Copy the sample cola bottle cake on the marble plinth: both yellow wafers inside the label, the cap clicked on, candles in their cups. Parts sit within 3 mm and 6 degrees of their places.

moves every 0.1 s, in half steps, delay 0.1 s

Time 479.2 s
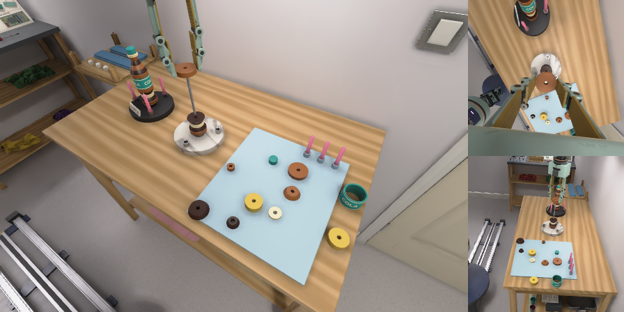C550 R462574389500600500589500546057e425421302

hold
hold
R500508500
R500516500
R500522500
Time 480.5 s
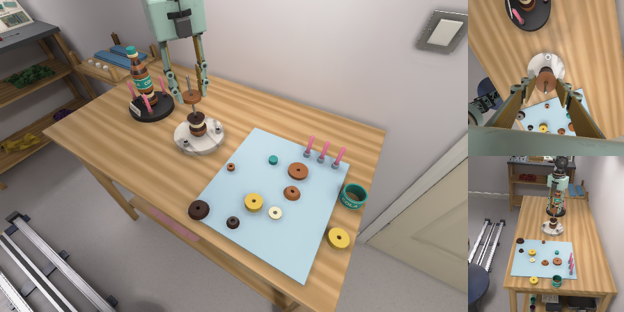C550 R462601389500600499589501546057e431432315

R500562498
R500540498
R500526500
R500512500
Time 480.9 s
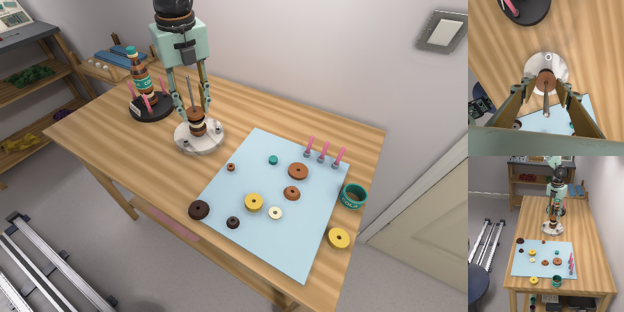C550 R462612389500600500589500546057e433436319

hold
hold
hold
R500500498500500500513
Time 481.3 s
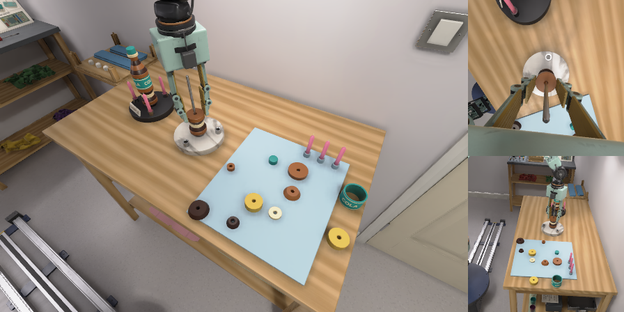C550 R462614389500600500589500546057e433437320

hold
hold
hold
hold
